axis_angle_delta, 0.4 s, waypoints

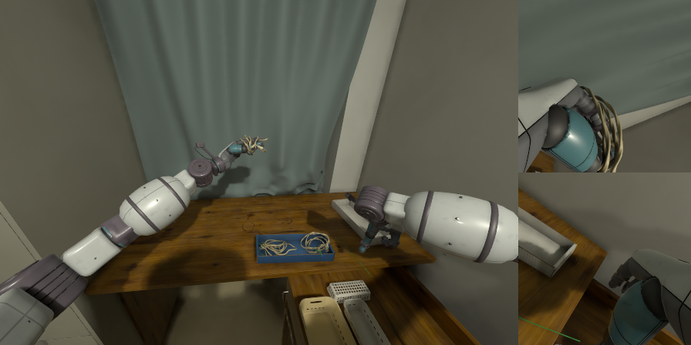R 663 -455 247, -1 0 -100, 17 -99 0, 84, tips 22 -13 152, 22 129 153, 8 54 94. L 864 4 592, 0 -96 27, -100 -1 0, 7, tips 22 -45 152, 30 -73 154, 6 -72 154. Base. Head 0 24. Camera 178 0 769, 91 0 -41, 0 -100 0

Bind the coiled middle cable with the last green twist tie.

right position: 0.0 0.0 0.0; gripper: 7.4; thumb: 0.0 0.5 0.1; index: -0.1 -1.2 0.2; middle: 0.0 0.0 -0.1
left position: 0.0 0.0 0.0; gripper: 1.2; thumb: -0.1 0.3 0.1; index: 0.0 -0.1 0.0; middle: 0.0 -0.2 0.0
base: -0.1 0.0 0.0
head: 0.0 0.8
